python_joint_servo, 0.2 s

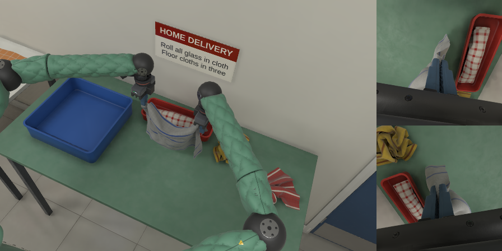R joints 97 42 -89 90 94 -95 -42, 869 -229 1152, 0 0 -100, -100 0 0, 3. L joints 98 28 -90 86 96 -93 -32, 870 57 1152, 0 0 -100, 100 0 0, 3. Torso joints 718. Camera 115 -472 2140, 58 24 -78, 47 -88 8
right.servo_j([1.685, 0.725, -1.546, 1.565, 1.646, -1.667, -0.727])
right.gripper.move(0.003)
left.servo_j([1.704, 0.487, -1.575, 1.501, 1.675, -1.631, -0.554])
left.gripper.move(0.003)
torso.move(0.718)

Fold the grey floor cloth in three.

right.servo_j([1.685, 0.725, -1.546, 1.565, 1.646, -1.667, -0.726])
left.servo_j([1.704, 0.487, -1.575, 1.501, 1.675, -1.631, -0.553])
